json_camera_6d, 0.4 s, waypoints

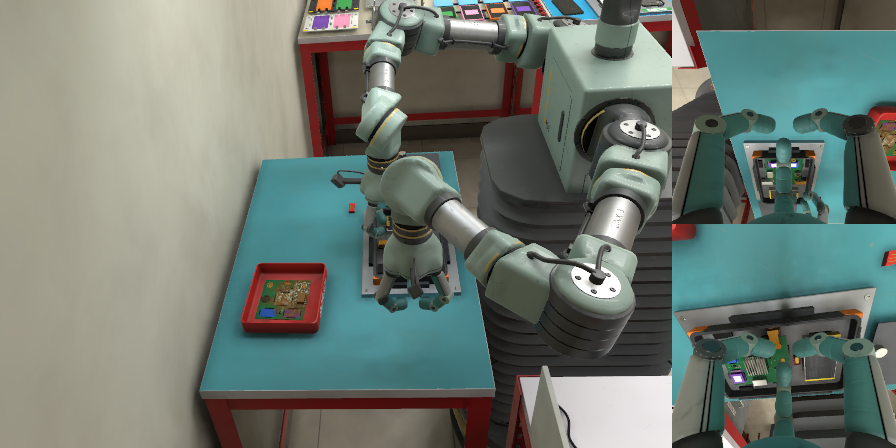R 102 10 1227, 9 78 62, 64 -52 57, 22, tips 0 -19 132, 17 9 133, -16 9 132. L 127 130 1003, 8 78 62, -89 34 -31, 22, tips 0 20 132, 16 -10 133, -16 -10 133. Base. Camera 825, -9 -78 -62
{"right": {"position": [0.102, 0.010, 1.227], "rotation": [-0.764, -0.343, 0.547, 0.639, -0.520, 0.566], "gripper": 0.022, "thumb": [0.000, -0.019, 0.132], "index": [0.017, 0.009, 0.133], "middle": [-0.016, 0.009, 0.132]}, "left": {"position": [0.127, 0.130, 1.003], "rotation": [0.448, 0.526, -0.723, -0.890, 0.338, -0.306], "gripper": 0.022, "thumb": [0.000, 0.020, 0.132], "index": [0.016, -0.010, 0.133], "middle": [-0.016, -0.010, 0.133]}, "base": [0.000, 0.000, 0.000]}

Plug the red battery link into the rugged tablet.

{"right": {"position": [0.065, -0.030, 1.277], "rotation": [-0.131, -0.606, 0.785, 0.987, -0.151, 0.048], "gripper": 0.022, "thumb": [0.000, -0.019, 0.132], "index": [0.016, 0.009, 0.132], "middle": [-0.016, 0.009, 0.133]}, "left": {"position": [0.127, 0.129, 1.003], "rotation": [0.448, 0.526, -0.723, -0.890, 0.338, -0.306], "gripper": 0.023, "thumb": [0.000, 0.019, 0.132], "index": [0.017, -0.010, 0.133], "middle": [-0.017, -0.010, 0.132]}, "base": [0.000, 0.000, 0.000]}
